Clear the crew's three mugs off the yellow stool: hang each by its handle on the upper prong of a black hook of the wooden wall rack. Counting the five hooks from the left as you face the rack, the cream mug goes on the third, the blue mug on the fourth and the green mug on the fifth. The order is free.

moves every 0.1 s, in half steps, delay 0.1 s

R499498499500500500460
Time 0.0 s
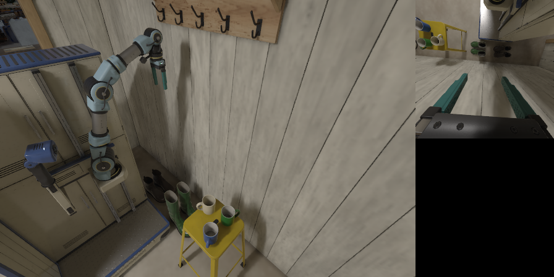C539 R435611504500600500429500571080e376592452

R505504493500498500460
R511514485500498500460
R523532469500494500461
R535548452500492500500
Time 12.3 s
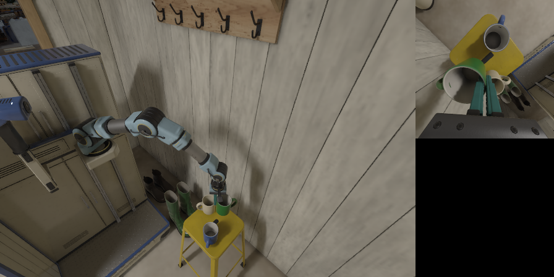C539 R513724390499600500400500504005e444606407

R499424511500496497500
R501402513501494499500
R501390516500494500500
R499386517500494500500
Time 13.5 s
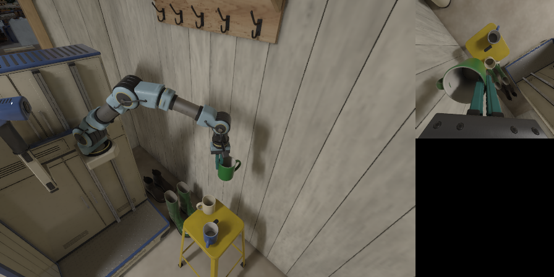C539 R514663400501600500400501491005e427576415

R506390516496492474500
R509390516495492467500
R508390515492494464500
R508390515491494463500
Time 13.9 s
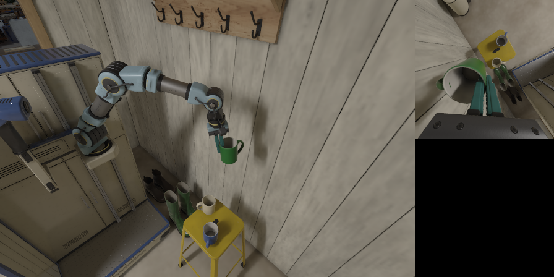C539 R516640403518598497403517485005e416564418

R510388515492494461500
R510388515492494461500
R509388513491496463500
R508386515488496462500
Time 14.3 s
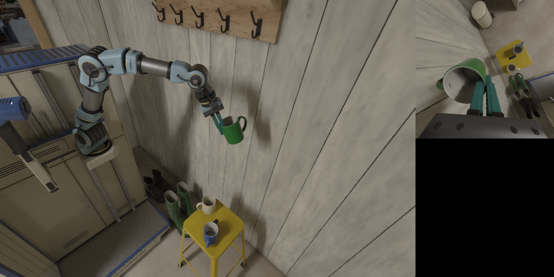C539 R518616406544589493412542479005e401553423

R508386515488494462500
R509388516491494463500
R510388515491494463500
R515388516488496462500
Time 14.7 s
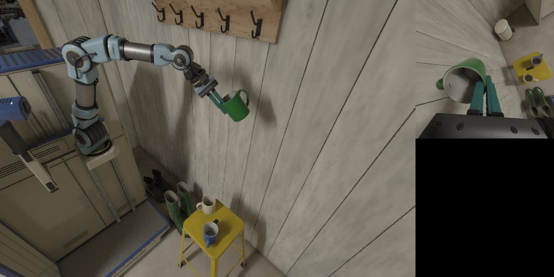C539 R520593409567573488427562472005e388547428

R517388517488496462500
R520390517489496464500
R522390515489496464500
R522392518488498465500
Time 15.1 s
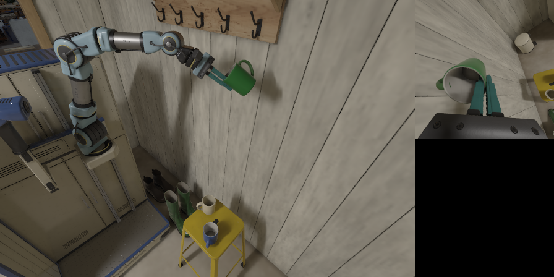C539 R524569413584552485446576464005e381545431

R519398518489498467500
R515414514492498473500
R509438508495500483500
R505464506498500491500
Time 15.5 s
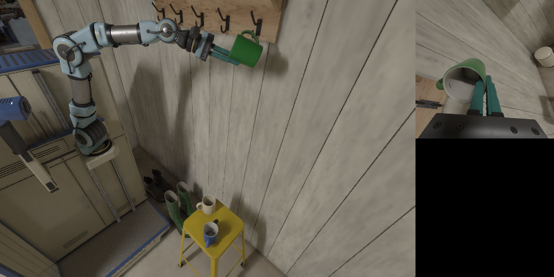C539 R528548416594530483465583457005e380544433

R501482501
R500494500
hold
hold
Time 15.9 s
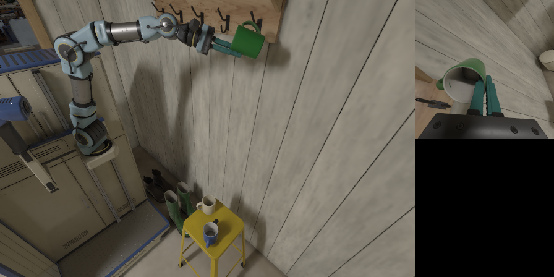C539 R529544417595527483468584456005e381544433

R497484508
R495468521
R492448539
R493438552
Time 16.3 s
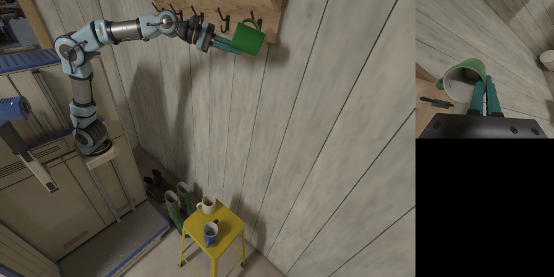C539 R529541419595527483468584456005e381545434

R498444558
R507462556500502497500
R514490546
R520516538
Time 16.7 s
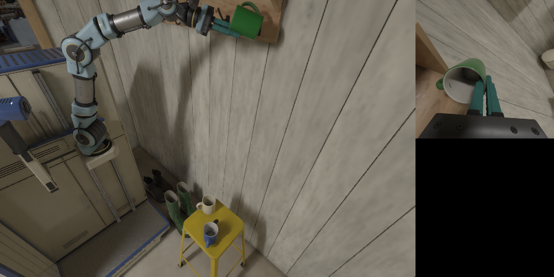C539 R529530431595527482468584456005e385546437

R520530528
R516534521
R513532515500500500500
R513530512
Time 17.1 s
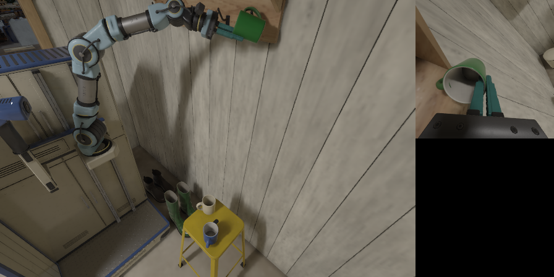C539 R533536437595527482468584456005e387546439

R511526506
R508520506
R504514504
R504508502
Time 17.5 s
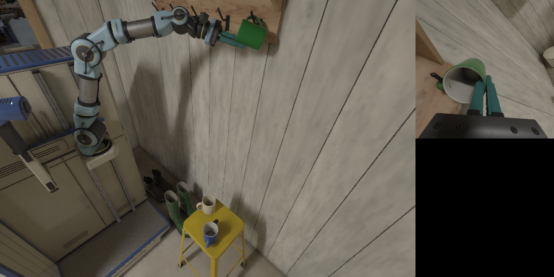C539 R536542440595527482468584456005e389547440

hold
hold
hold
R497500497500500500521
hold
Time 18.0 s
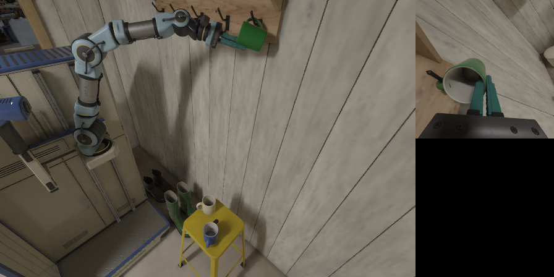C539 R537544440595527482468584456005e389547440

hold
hold
hold
hold
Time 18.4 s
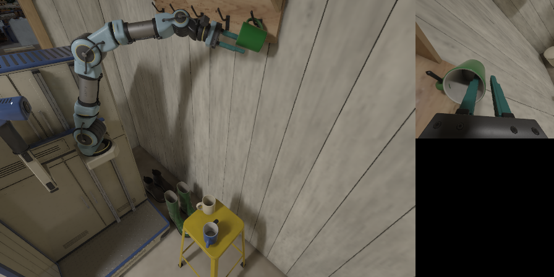C539 R537544440595527482468584456026e389547440

R493498501
R484494503
R467490505
R449486506
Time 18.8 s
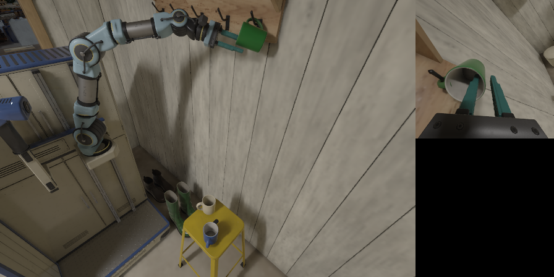C539 R534543440595527482468584456026e387546440

R432490496501500501500
R425502481
R428518465507502505500
R439536450515506508500
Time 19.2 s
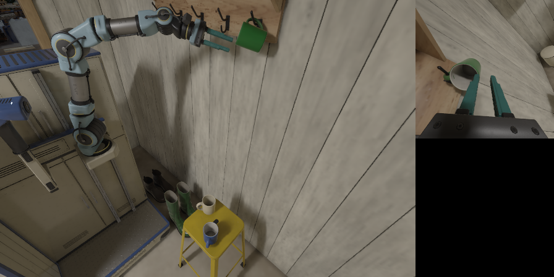C539 R520543438595527483468584457026e374543440

R458556441523508511500
R482574441530510513500
R500586443535512515500
R509594447535514515500
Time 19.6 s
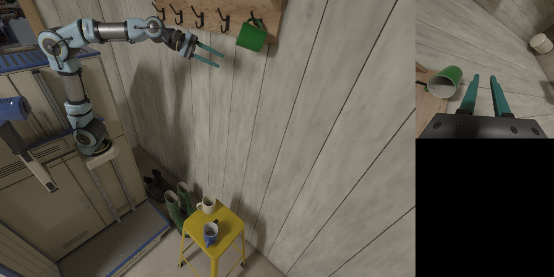C539 R513556426591538483459588476026e365541438

R509596449535514515504
R507598454533516516500
R507598456532516515500
R507602459530518516500
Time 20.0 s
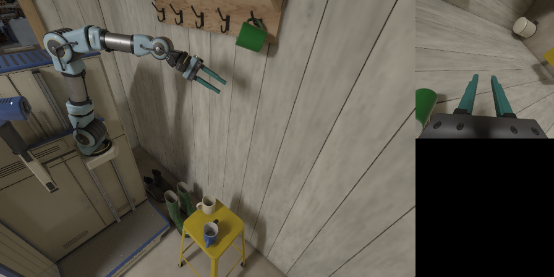C539 R515577416584552484448585503030e371542436

R504602459530520516500
R502602463530520516500
R501602465529520514500
R502604469527522516500
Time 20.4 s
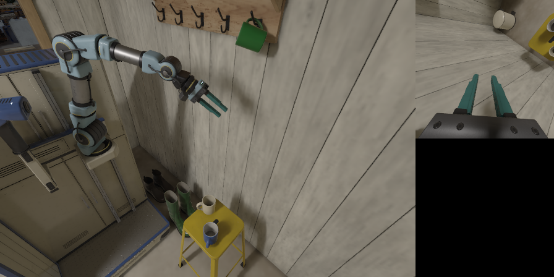C539 R516597408577563486442577526030e379544434

R499606469527524516500
R497604470527524516500
R496602471527524516500
R499604474526526517500
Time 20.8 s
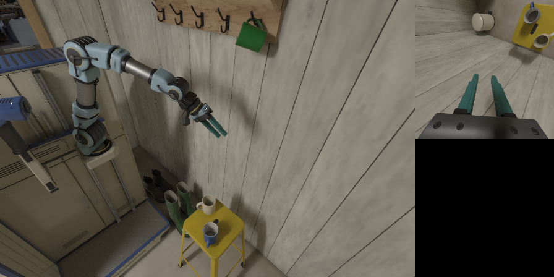C539 R516622401565575488441560554030e389547430

R497604476523526517500
R496604477523526517500
R494604476522528515500
R494604476520528517500e563538492
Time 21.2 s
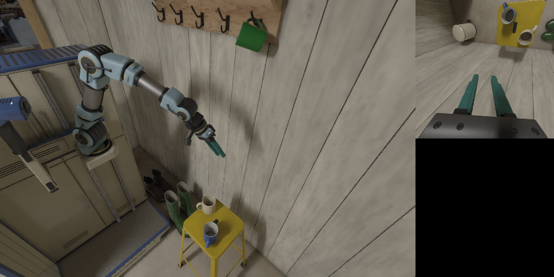C539 R515645395553584491447541574030e401553426

R495604480519528518500
R494604481519530518500
R494604481517532517500
R493604480516532518500
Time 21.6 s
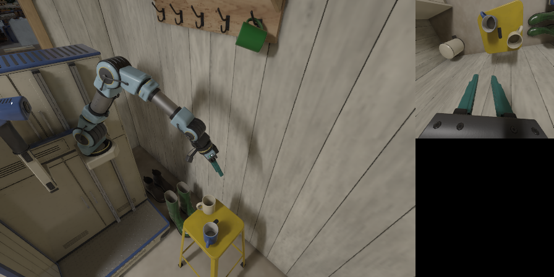C539 R515668391540591493461523589030e415562424

R493604483516530518500
R491606481513532518500
R491604481510532518500
R492604485510532518500
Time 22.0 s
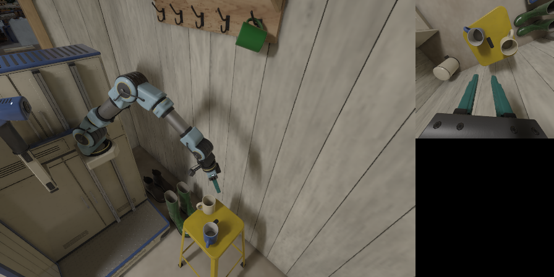C539 R513691387526596496482509598030e428575421

R490600482510532518500
R487598479510532518500
R486596472507532517500
R486592469506530519500
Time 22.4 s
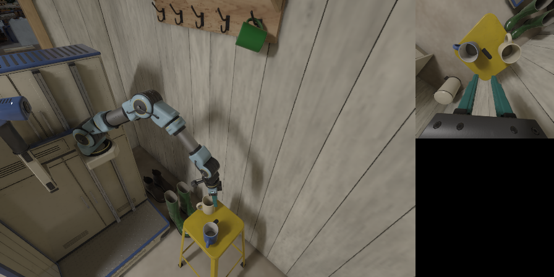C539 R511713383512599499505501600030e440592419

R485586468503526516500
R485580468502522511500
R488566471501514507500
R491546481501506504500
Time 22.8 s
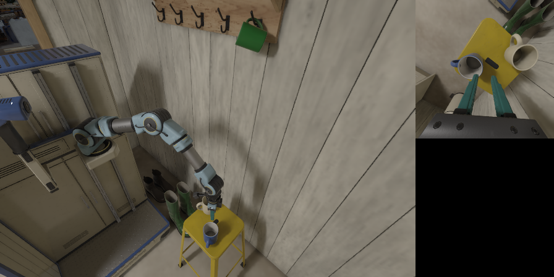C539 R508732376501600500523500597030e447610415

R496522490
R497506497
hold
hold
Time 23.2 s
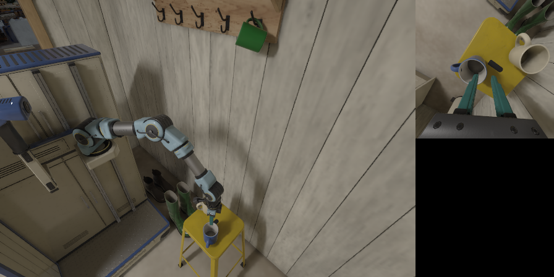C539 R507737374500600501524499597030e449616412

R500498500
R500506500
R500518503500502500500
R501532504
R504548504499502499500e510538505
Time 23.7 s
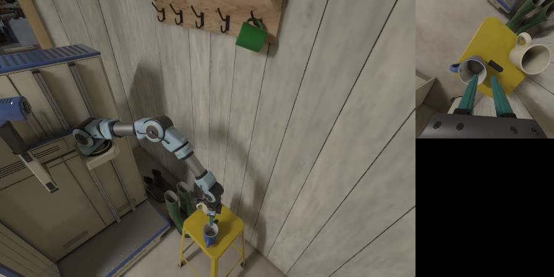C539 R507739374500600501525499597030e449618412

R501556501e510546502
R499554501e507544499
R497542500
R500528500
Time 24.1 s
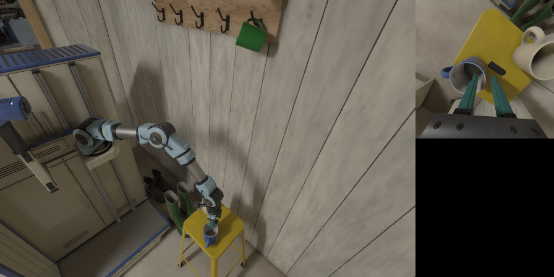C539 R508750375500600500526500597030e451627412

R500514500
R499504501
hold
hold
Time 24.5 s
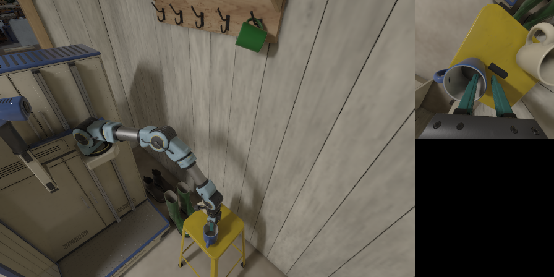C539 R508754375500600500526500597030e451630412

R500498500500500500470
hold
hold
hold
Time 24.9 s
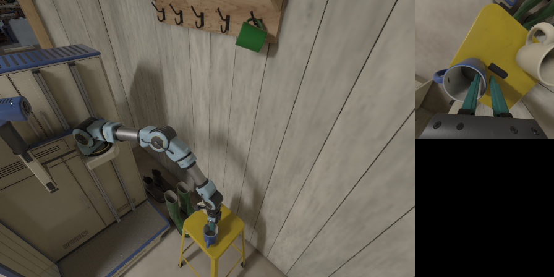C539 R508754375500600500526500597017e451630412

hold
hold
hold
hold
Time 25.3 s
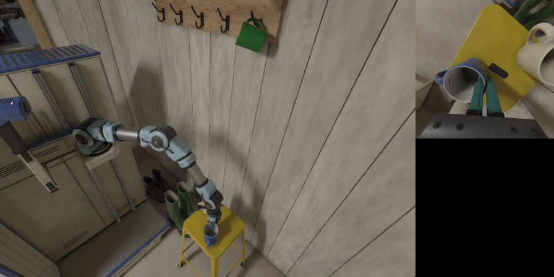C539 R508754374500600499526501597006e451630412

R499490501
R499476501
R499446499
R500420500
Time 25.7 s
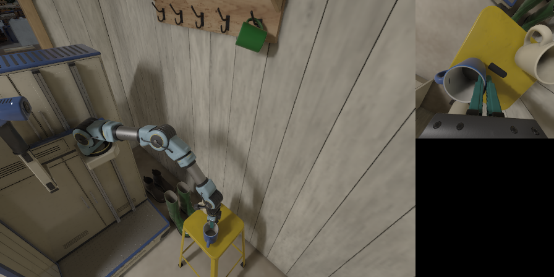C539 R508751375500600501526499597006e451629412

R500400500499498499500
R500390500499496499500
R500388503499488496500
R501392507498480491500
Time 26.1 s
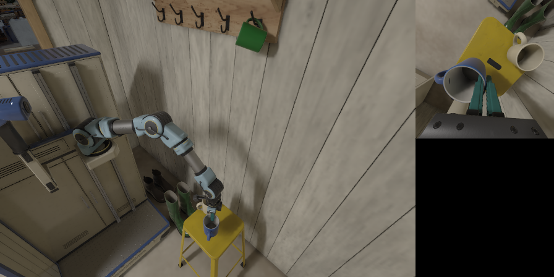C539 R508730375502600500524499597006e448613414

R502394511495474486500
R502394517494468484500
R502398520493466483500
R502398520491466484500e451418520
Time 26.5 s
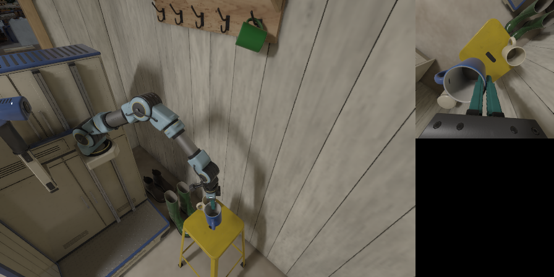C539 R509708378512599498503501600006e440593415

R502398523491466484500
R501398526488468484500
R499398523488468484500
R500398527488468484500
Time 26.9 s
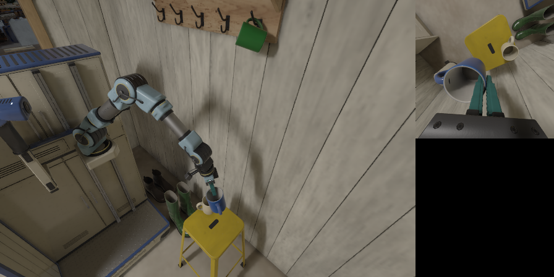C539 R509687383525597496479510597006e428576419

R499398525485468484500
R497398530485468484500
R497400530484468485500
R496400528483468483500
